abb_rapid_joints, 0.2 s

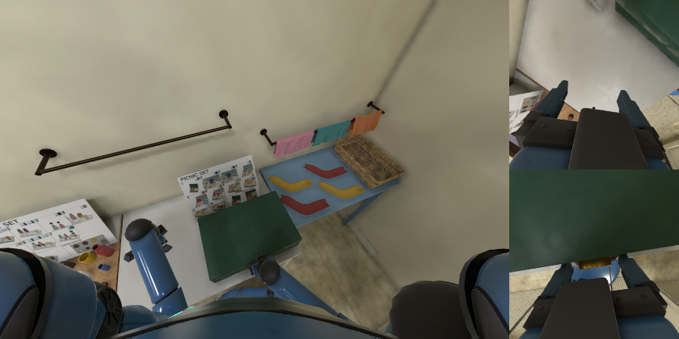R joints -51 -23 107 -10 -68 32, 300 -28 91, 29 12 -95, 38 -93 0, 86. L joints 35 -11 120 -2 -96 -78, 373 409 206, 15 15 -98, -66 -72 -21, 94. Torso joints 841. Base. Head 0 50. Camera 151 0 982, 62 0 -78, 0 -100 0
T_ROB_R: MoveAbsJ [-51.3,-22.6,106.6,-10.4,-67.6,31.8], vmax, fine, tool0;
T_ROB_R: g_MoveTo 85.9;
T_ROB_L: MoveAbsJ [34.8,-10.9,119.8,-1.6,-95.9,-77.9], vmax, fine, tool0;
T_ROB_L: g_MoveTo 94.0;
Set_torso [840.9];
Set_base [0.0,0.0,0.0];
Set_head [0.1,50.1];

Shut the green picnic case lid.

T_ROB_R: MoveAbsJ [-52.2,-24.1,110.3,-10.5,-69.8,32.2], vmax, fine, tool0;
T_ROB_R: g_MoveTo 93.9;
T_ROB_L: MoveAbsJ [34.8,-11.0,119.9,-1.6,-95.8,-77.9], vmax, fine, tool0;
Set_base [-0.1,0.2,0.0];
Set_head [0.0,50.1];
